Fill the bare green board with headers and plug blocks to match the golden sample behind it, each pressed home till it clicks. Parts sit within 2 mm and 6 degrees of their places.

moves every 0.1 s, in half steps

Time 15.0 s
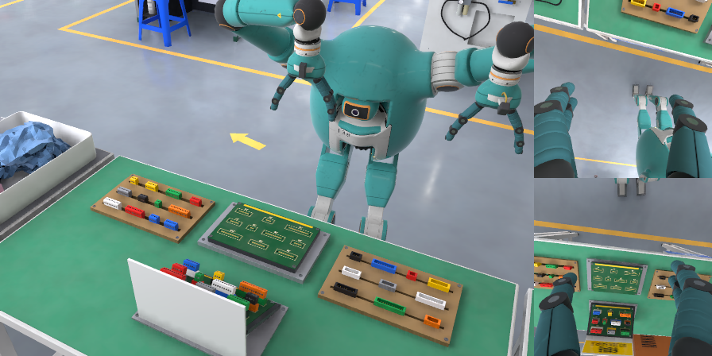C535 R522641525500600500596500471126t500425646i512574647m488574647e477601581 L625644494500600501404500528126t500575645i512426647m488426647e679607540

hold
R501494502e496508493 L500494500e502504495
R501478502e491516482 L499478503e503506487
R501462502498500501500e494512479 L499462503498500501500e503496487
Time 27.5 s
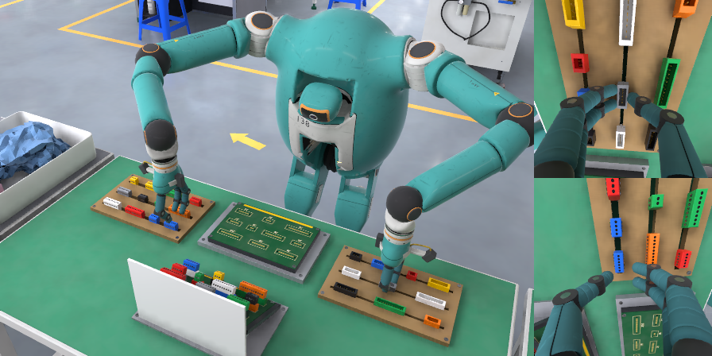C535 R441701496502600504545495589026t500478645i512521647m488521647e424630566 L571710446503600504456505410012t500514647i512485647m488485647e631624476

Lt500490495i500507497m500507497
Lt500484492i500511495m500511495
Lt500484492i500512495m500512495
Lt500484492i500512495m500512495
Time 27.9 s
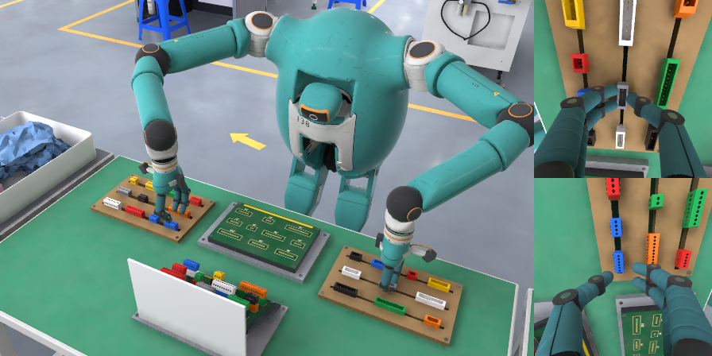C535 R441701496502600504545495589026t500478645i512521647m488521647e424630566 L571710446503600504456505410010t500513645i512486646m488486646e631624476

Lt500484493
hold
hold
L500486500e497486499
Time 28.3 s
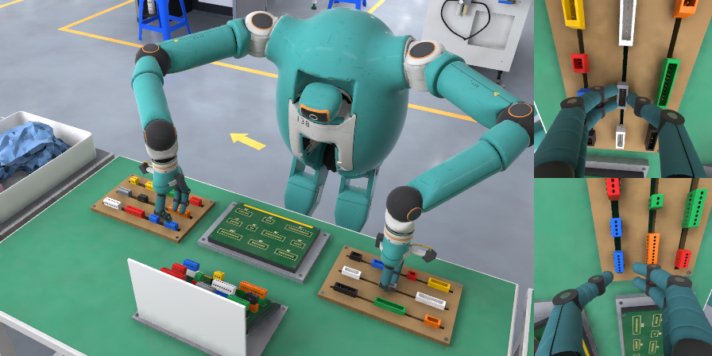C535 R441701496502600504545495589026t500478645i512521647m488521647e424630566 L571710446503600504456505410010t500513645i512486646m488486646e631624476

L498468501
L486448507
L470442517502500499500
L443456533
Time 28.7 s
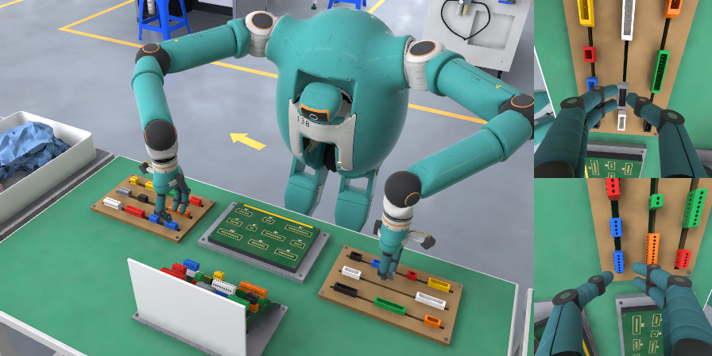C535 R441701496502600504545495589026t500478645i512521647m488521647e424630566 L568700448503600504456505410010t500513645i512486646m488486646e630619476

L419480547
L408494553
L406498554502500499500
L406498554
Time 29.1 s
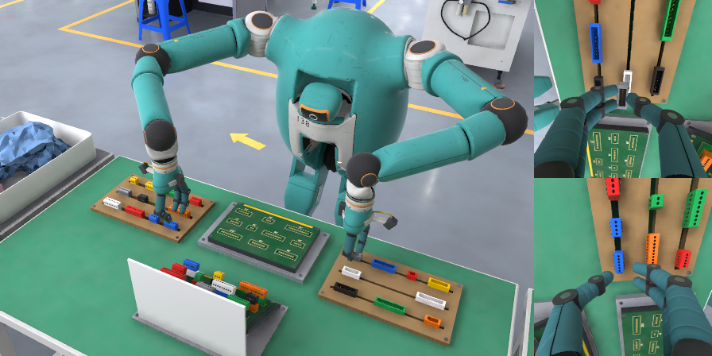C535 R441701496502600504545495589026t500478645i512521647m488521647e424630566 L548697459503600505456506410010t500513645i512486646m488486646e616620472

L408500553e419504489
L408500553e415502495
L408500553e415508500
L408500553e412510503
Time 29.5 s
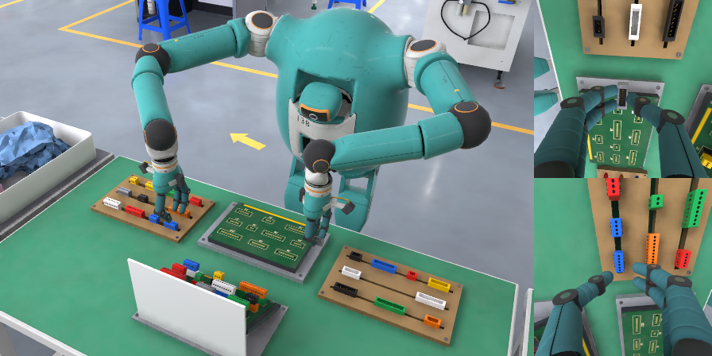C535 R441701496502600504545496589026t500478645i512521647m488521647e424630566 L528697470504600505456506410010t500513645i512486646m488486646e598621470

L409504554503500501500e411512509
L406498554
L408498553
L410500552500500500500
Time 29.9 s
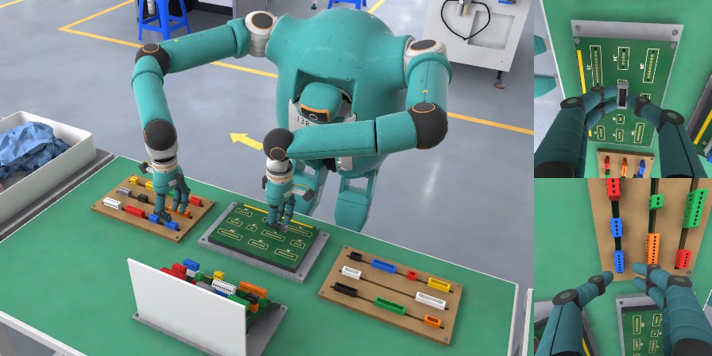C535 R441701496502600504545495589026t500478645i512521647m488521647e424630566 L507697482504600506456507410010t500513645i512486646m488486646e577624474

L408500553
L413500550
L420500546
L435506539
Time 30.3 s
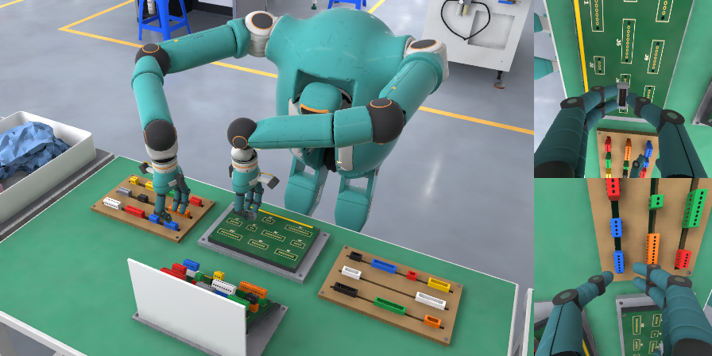C535 R441701496502600504545495589026t500478645i512521647m488521647e424630566 L488697493504600506456508410010t500513645i512486646m488486646e558626483

L452512529
L473518513
L491520504
hold
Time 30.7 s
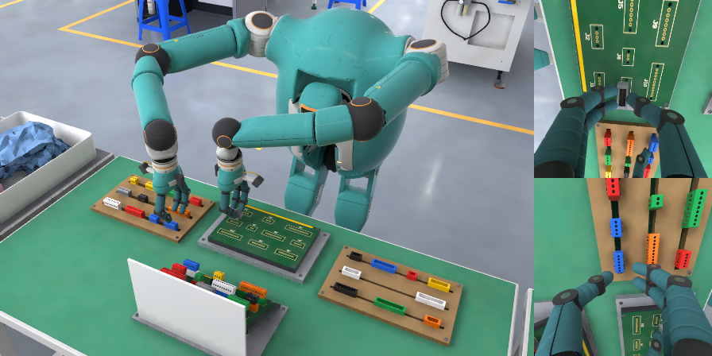C535 R441701496502600504545495589026t500478645i512521647m488521647e424630566 L481701497504600506456507411010t500513645i512486646m488486646e551628488

hold
L499500498
hold
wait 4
L500502500
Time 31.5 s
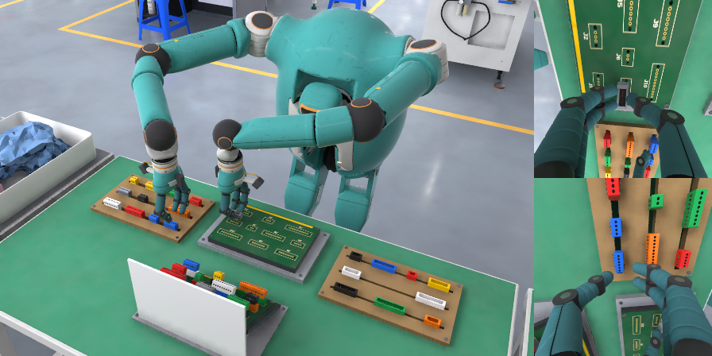C535 R441701496502600504545495589026t500478645i512521647m488521647e424630566 L481701497503600506456507411010t500513645i512486646m488486646e551629488

L499506498
L496508497
L496510497
L499510498
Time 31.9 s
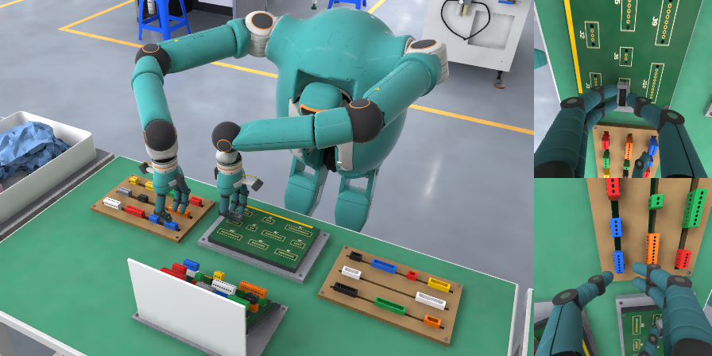C535 R441701496502600504545495589026t500478645i512521647m488521647e424630566 L480703496503600506456507410010t500513645i512486646m488486646e551630488

L500510500
L500512500
L500512500
L500508500
